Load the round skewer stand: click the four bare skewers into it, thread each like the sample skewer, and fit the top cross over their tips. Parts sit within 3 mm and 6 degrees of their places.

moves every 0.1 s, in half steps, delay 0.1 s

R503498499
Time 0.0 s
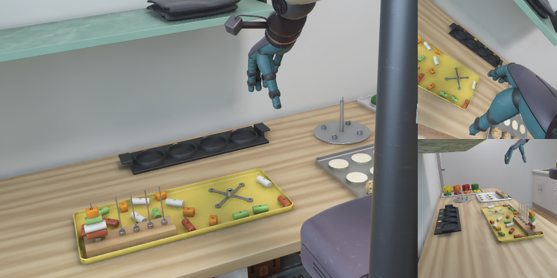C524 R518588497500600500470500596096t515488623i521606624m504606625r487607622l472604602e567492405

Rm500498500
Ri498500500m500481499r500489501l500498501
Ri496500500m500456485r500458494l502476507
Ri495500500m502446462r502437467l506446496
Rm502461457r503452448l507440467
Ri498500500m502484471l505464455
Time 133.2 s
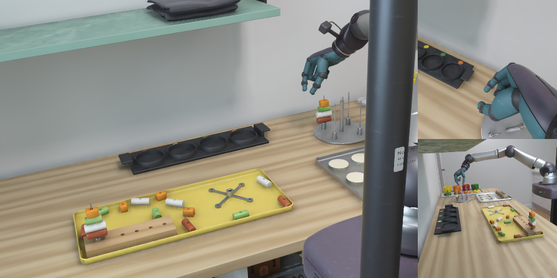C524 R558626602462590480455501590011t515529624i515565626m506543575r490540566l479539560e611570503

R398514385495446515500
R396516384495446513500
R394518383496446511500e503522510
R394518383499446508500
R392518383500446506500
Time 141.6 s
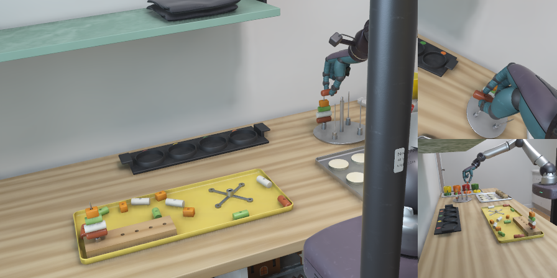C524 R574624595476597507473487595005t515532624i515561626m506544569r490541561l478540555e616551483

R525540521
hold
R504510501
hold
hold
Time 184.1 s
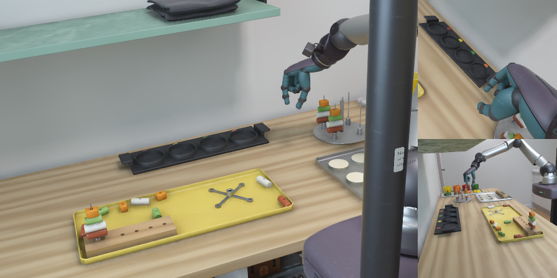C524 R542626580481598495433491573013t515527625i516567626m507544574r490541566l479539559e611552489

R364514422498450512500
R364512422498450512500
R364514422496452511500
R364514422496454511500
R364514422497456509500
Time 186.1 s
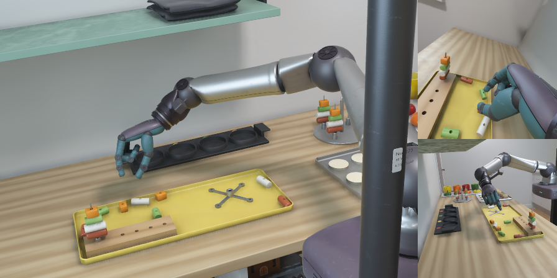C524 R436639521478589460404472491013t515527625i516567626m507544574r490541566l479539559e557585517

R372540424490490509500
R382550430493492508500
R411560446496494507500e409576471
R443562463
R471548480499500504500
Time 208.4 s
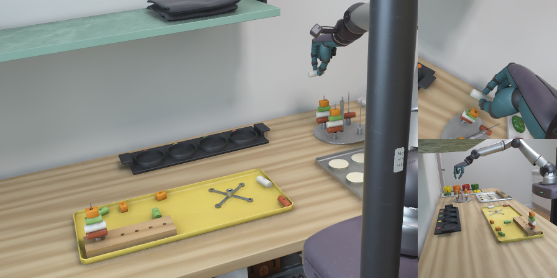C524 R570614613485596522473474593002t515534624i516560626m507544568r490541561l479540555e608553492

R627554556501514504500
R598564542501512503500
R565566526499510502500
R532548513
hold
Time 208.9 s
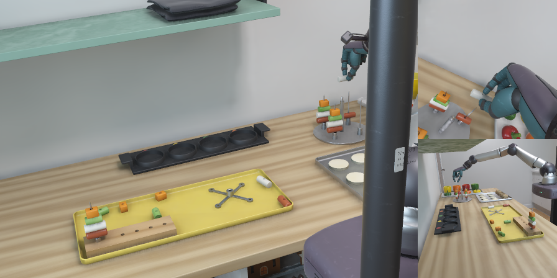C524 R593625623484596523481474595002t515534624i516560625m507544568r490541561l479540555e616567498

hold
R501502498
hold
hold
hold
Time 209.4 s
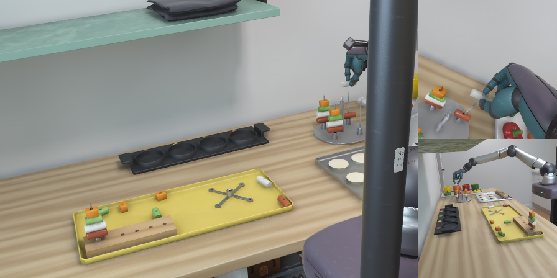C524 R594629624485596523482474595002t515534624i516560625m507544568r490541561l479540555e616569499

hold
R497496497
R495496496
hold
hold
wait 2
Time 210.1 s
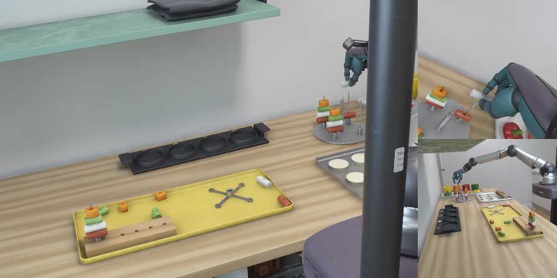C524 R594629623485596523482474595002t515534624i516560625m507544568r490541561l479540555e616569499

R502500494506504502500
R503504491509508503500
R506508489511508504500
R504512489509508503500
R503518492
R499524496
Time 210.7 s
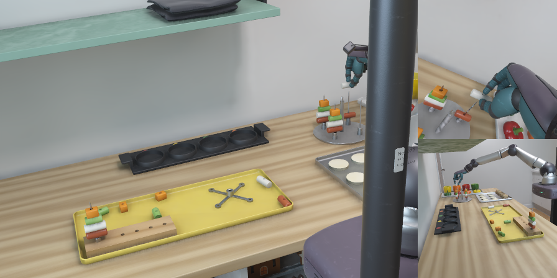C524 R594629623484595528486470594002t515534624i516560625m507544568r490541561l479540555e618567497

R499536497
R499552497
R499574497
R499588497
R499582497
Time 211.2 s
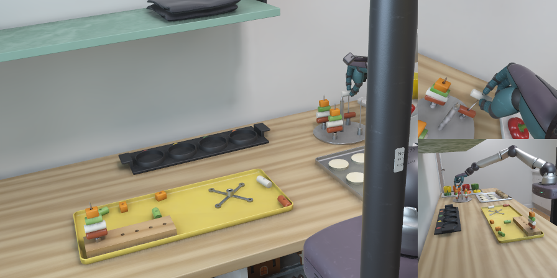C524 R595638622484594530488468594002t515534624i516560625m507544568r490541561l479540555e619570498

R499564497i500498500
R499538497t500501500i500499500
Rt500499500i500501500
R499506497t500496500i500503500
Rt500496500i500504500
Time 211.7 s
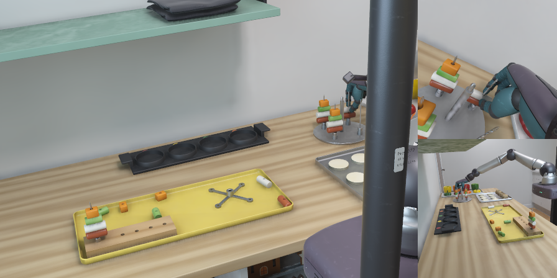C524 R595650622484594529488468594003t515534624i516561625m507544568r490541561l479540555e621577500

hold
Rt500497500m500500502r500500502l500500502
Rt500497500i499502500r500499503
Rm500500502
Rm500500502r500500502l500500502
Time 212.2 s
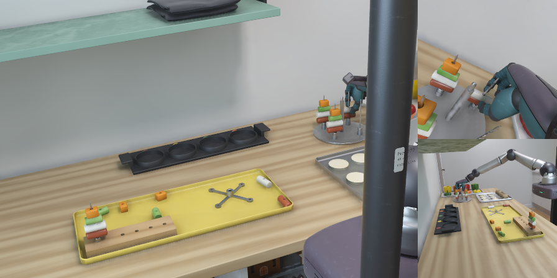C524 R595650622484594530488468594010t515529624i516565625m507544569r490541562l479540556e621577501

Rm500500502r500500502
Rm499500502l500499501
Rm499500502l500499501
Rm500500502
hold
R499494497
R499470497
R499440497
R499400497
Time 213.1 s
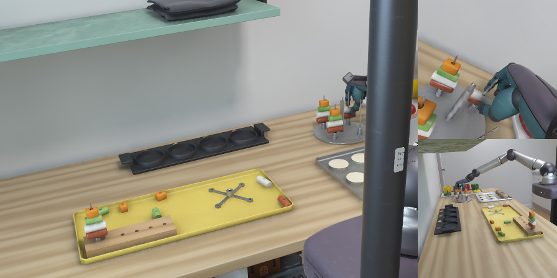C524 R595649622484594529488468594012t515528624i515566625m507544574r490540566l478539559e620576500

R494376494500498500500
R474374478500488500500
R446390460497478501500e508456465
R415424439496466501500
R392454425496458501500
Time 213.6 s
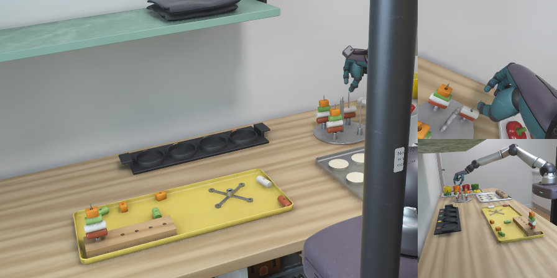C524 R592629620483594529484469594012t515528624i515566625m507544574r490540566l478539559e619566496

R379480416495454502500
R374494412495452502500
R373504408493452502500
R375508409494452500500
R374512406494454500500
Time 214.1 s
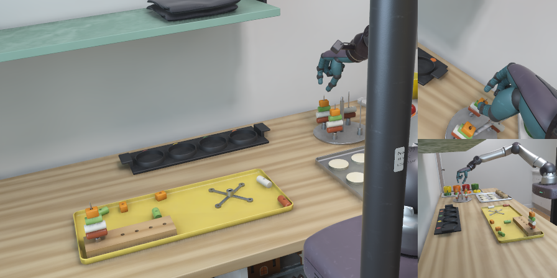C524 R569624605475595519458472586012t515528624i515566625m507544574r490540566l478539559e623564491

R374514406496454501500
R374516406496456501500
R374516406496456499500e492514516
R374516406496456499500
R374518406496456499500
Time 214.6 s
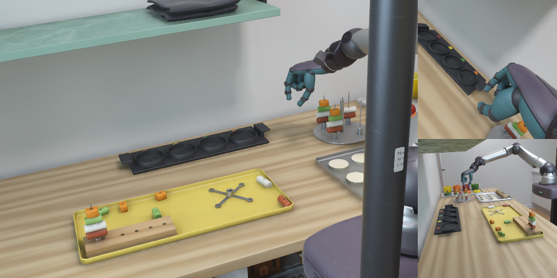C524 R545627587471596508434474570012t515528624i515566625m507544574r490540566l478539559e623565492

R375518407494456498500
R376520407494458498500
R375520407497458497500
R374520404497458497500
R374520404497456497500
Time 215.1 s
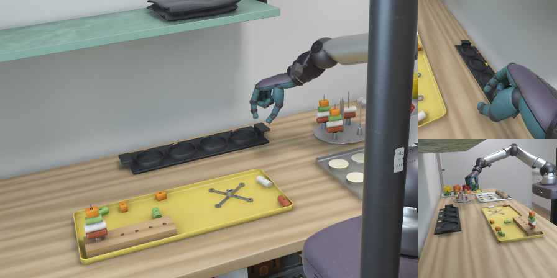C524 R520631570472596497416478549012t515528624i515566625m507544574r490540566l478539559e617567497

R374520404497456497500
R374520406497458497500e432526551
R374520406497458497500e424528550
R374520406497458497500
R375522407497458497500
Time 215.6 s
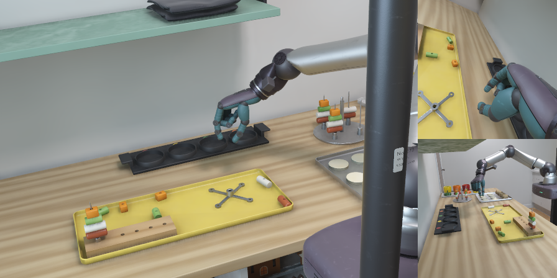C524 R496635552477597487405480524012t515528624i515566625m507544574r490540566l478539559e605570506

R376524405497458497500
R376526405497458497500
R376528405499458496500
R375532407499458496500
R379542408499460496500
